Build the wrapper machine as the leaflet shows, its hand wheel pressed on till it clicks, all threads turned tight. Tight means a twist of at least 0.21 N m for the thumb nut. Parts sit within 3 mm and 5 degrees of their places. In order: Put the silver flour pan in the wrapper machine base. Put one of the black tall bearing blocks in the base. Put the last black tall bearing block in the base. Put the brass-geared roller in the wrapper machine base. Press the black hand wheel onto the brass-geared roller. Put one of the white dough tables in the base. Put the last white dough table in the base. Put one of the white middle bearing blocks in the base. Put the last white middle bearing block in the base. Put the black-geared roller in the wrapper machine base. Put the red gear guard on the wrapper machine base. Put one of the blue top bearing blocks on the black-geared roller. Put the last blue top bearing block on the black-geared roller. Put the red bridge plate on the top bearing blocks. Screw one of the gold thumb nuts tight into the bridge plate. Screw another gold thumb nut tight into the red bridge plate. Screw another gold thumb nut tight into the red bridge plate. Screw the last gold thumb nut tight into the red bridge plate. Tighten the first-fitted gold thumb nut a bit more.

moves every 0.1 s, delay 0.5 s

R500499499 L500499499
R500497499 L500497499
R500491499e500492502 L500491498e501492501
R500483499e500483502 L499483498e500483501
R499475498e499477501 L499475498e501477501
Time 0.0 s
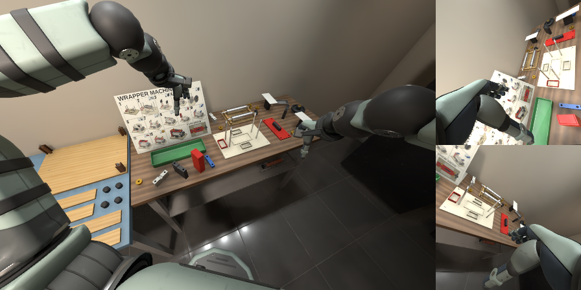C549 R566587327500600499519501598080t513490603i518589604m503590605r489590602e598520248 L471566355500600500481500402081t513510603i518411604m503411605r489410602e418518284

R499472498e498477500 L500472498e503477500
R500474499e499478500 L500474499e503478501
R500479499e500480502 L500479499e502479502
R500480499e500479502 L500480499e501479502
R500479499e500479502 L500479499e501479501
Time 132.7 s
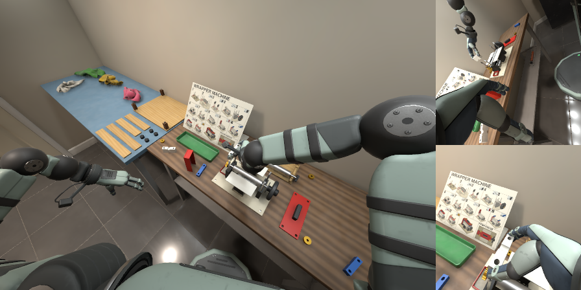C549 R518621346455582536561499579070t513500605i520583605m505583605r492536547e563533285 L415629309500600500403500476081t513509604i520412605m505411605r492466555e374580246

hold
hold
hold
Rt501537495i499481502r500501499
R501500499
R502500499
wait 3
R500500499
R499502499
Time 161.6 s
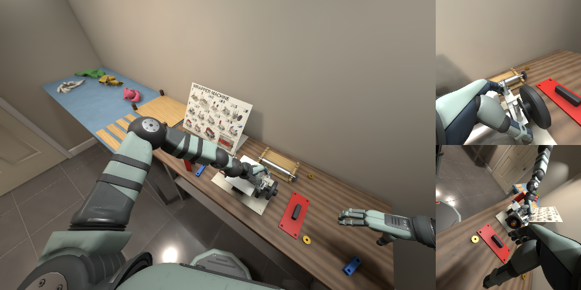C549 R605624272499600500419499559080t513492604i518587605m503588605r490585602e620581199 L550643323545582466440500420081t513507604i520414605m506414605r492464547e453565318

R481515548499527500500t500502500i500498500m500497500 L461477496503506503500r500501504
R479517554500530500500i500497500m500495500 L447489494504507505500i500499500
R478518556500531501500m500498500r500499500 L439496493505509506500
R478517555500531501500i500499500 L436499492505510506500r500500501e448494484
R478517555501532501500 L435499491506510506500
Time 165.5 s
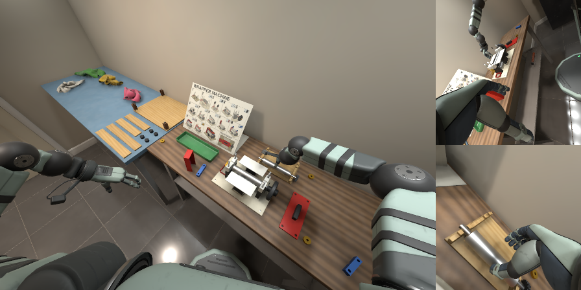C549 R576651354494600505561500579050t513508605i518570606m503571605r490572602e597571283 L414624310500600500403500476081t513509604i520413605m506412605r492466555e374580247

R500511499
R500506499
R501502498
hold
hold
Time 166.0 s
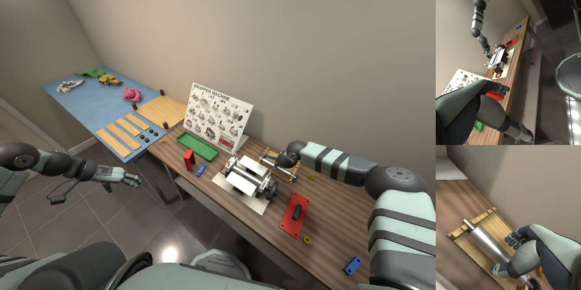C549 R575658354492600505562501579050t513508605i518570606m503571605r490572602e596574283 L414624310500600500403500476081t513509604i520413605m506412605r492466555e374580247

hold
Rt500503500i500497500m500496500r500497500
Rt500505500i500496500m500495500r500495500
Ri500496500m500495500r500495500
Rt500504500i500495500m500495500r500495500
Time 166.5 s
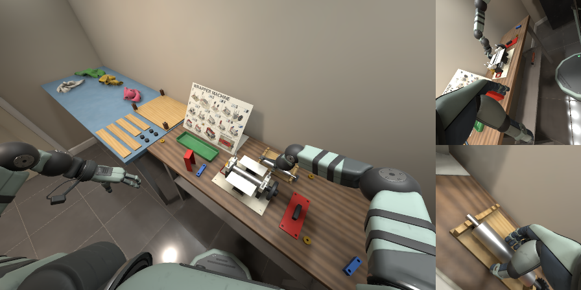C549 R575662354492600505562501579050t513508605i518570606m503571605r490572602e596576284 L414624310500600500403500476081t513509604i520413605m506412605r492466555e374580247

Rt500504500i500495500m500495500r500495500
Rt500504500i500494500m500495500r500495500
Rt500504500i500494500m500495500r500495500
Rt500504500i500494500m500494500r500495500
Rt500505500i500498500m500499500r500495500
Rt500505500r500495500
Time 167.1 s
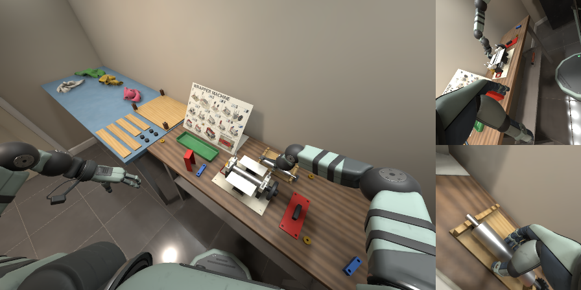C549 R575662354492600505562501579040t513512605i518566606m504565605r490566602e596576284 L414624310500600500403500476081t513509604i520413605m506412605r492466555e374580247

Rt500509498i500492498m500496498r500498499
Rt502527491i499481494m500489496r500495498
Rt505541479i499472489m500484494r500492498
Rt506544475i499471487m500484494
Rt506545475i499470487m501484494r501493498
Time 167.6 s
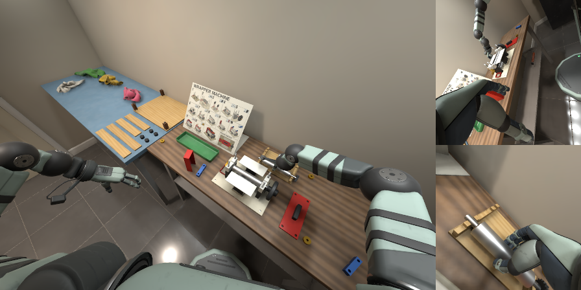C549 R575662354492600505562501579029t513518605i518559606m504560606r490559603e596576284 L414624310500600500403500476081t513509604i520413605m506412605r492466555e374580247

R500498499t506544475r501492498
R500493499
R501485499
R501474499
R500463498500498500500
R497459497500492500500
R493462495501483500500
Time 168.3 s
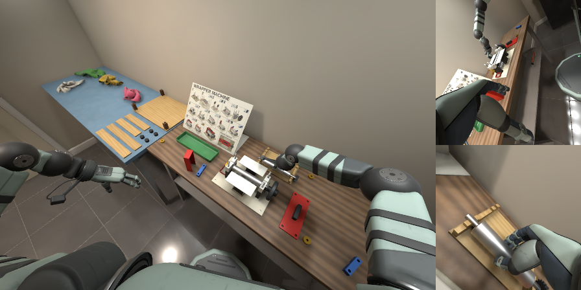C549 R575661353492600504562501579025t513520605i518557606m504558605r490558602e596576284 L414624310500600500403500476081t513509604i520413605m506412605r492466555e374580247

R489471493500472500500e520488482
R485478491500463500500
R483483490500458500500
R481484489500456500500t503545474r501493498
R480484490500455500500
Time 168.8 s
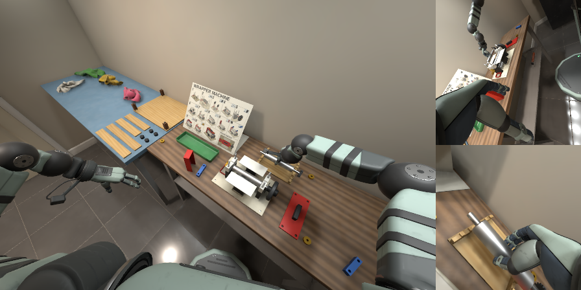C549 R574646353492600504555501583024t515520605i518557606m504557605r490556602e598568281 L414624309500600500403500476081t513509604i520413605m506412605r492466555e374580247

R479484490501454500500
R480483489501454500500e497497503
R480484489500455500500e491495509
R480484489500455500500
R479483489500454500500
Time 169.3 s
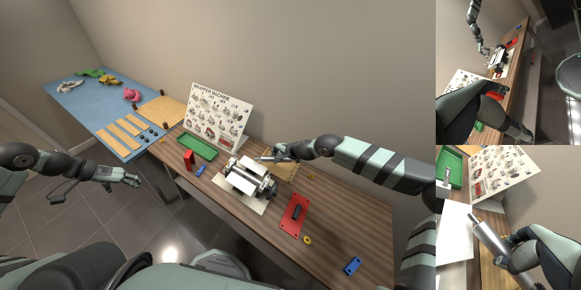C549 R565636348491600498487501599024t515520605i518557606m504557605r490556602e608563271 L414623310500600500403500476081t513509604i520413605m506412605r492466555e374580247

R479483489500455500500
R478483488500454500500
R478484488501455500500t502545474
R479484488501455500500
R479484487500455500500
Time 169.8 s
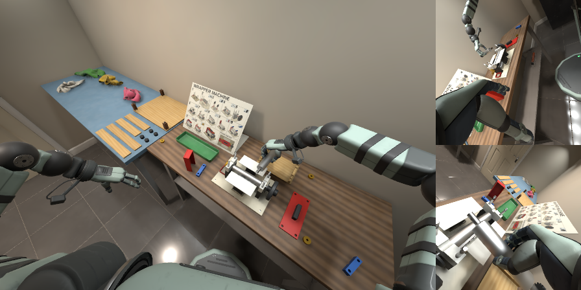C549 R554629343495600493417500556024t515520605i518557606m504557605r490556602e605559273 L414623310500600500403500476081t513509604i520413605m506412605r492466555e374580247

R479484487500455500500
R481488488500459500500
R484494490500465500500
R489506492500474500500
R495520494501485500500
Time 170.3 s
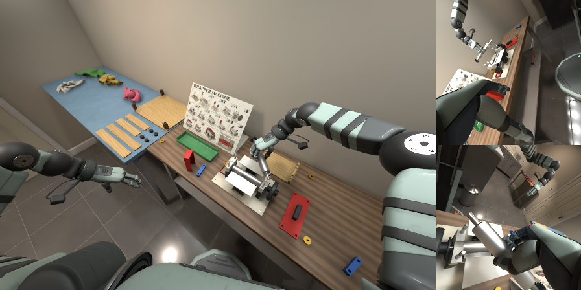C549 R544621338502600493403500476024t514520605i518557606m504557605r490557602e586549285 L414624309500600500403500476081t513509604i520413605m506412605r492466555e374580247

R499530496500494500500
R501532498
R501527499
R500518499
R500510498
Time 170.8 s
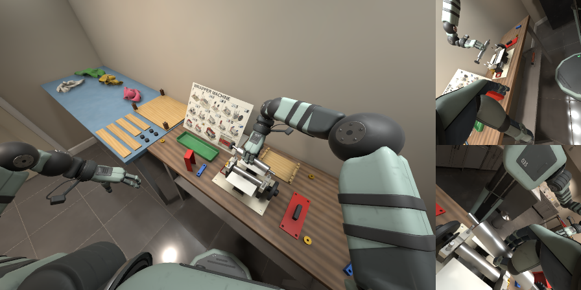C549 R536620334506600495436500423024t514520605i518557606m504557605r490557602e563544291 L415624309500600500403501476081t513509604i520413605m506412605r492466555e375580247

hold
hold
R501498498501500501500
hold
Rt502545474m500486495r500492497
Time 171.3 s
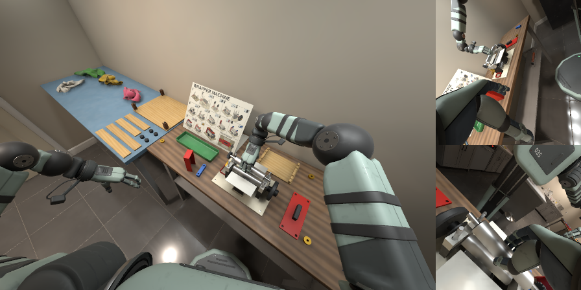C549 R535634333506600495438500422024t514520605i518557606m504557605r490557602e560552294 L415624309500600500403500476081t513509604i520413605m506412605r492466555e374580247

hold
hold
hold
R501499498500499500500
R500502498500497500500
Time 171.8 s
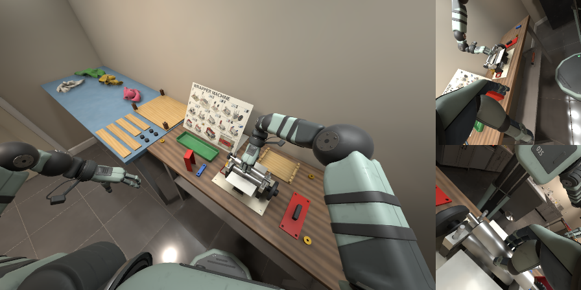C549 R535635333506600495438500422024t514520605i518557606m504557605r490557602e560553294 L415624309500600500403500476081t513509604i520413605m506412605r492466555e374580247

R500505498501496500500
R500507499501496500500
R500508499501497500500
R500508498
R501507498
R501504498
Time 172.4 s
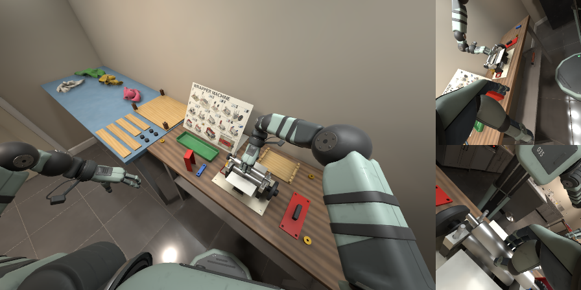C549 R535636333506600495439500420025t513520605i518557606m503557606r489557602e560553295 L415623309500600500403500476081t513509604i520413605m506412605r492466555e374580247

R501501498
R501500498
hold
hold
R501500498t500526491i499484495m501492497r501496499
